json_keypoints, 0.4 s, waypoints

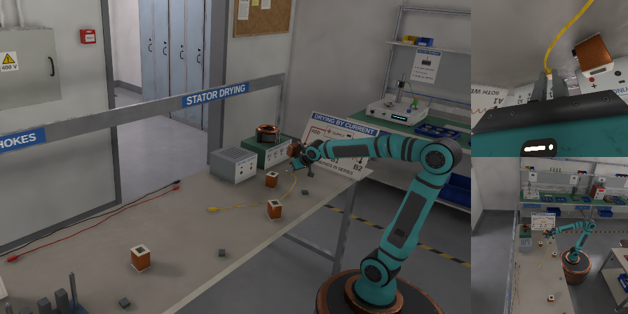R 612 53 74, 64 -1 -77, 3 100 1, 12. Base. Camera -642 1427 949, 72 -57 -40, -60 -80 6
{"arm": {"points": [536.0, 54.7, 167.0, 611.9, 37.4, 74.2, 612.8, 69.2, 74.5]}, "base": [0.0, 0.0, 0.000]}

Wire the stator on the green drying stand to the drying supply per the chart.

{"arm": {"points": [664.8, -4.7, 164.8, 742.3, 1.2, 72.9, 738.3, 20.8, 72.9]}}
